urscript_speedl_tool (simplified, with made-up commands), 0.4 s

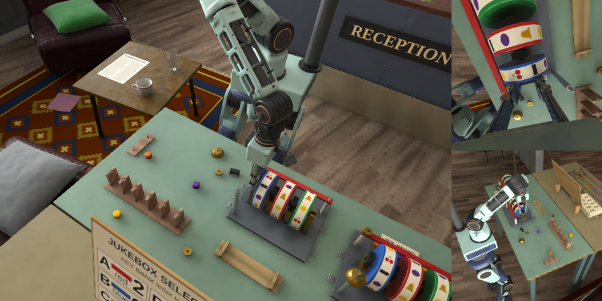R 131 736 518, 0 100 1, -53 1 -85, 33. Base. Camera 855, 4 76 65, 100 -5 0

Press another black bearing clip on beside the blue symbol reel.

speedl(in_tool([0.000, -0.001, 0.013, 0.00, 0.00, 0.00]), a=5)
rq_move(211)
set_base([0.000, 0.000, 0.000])
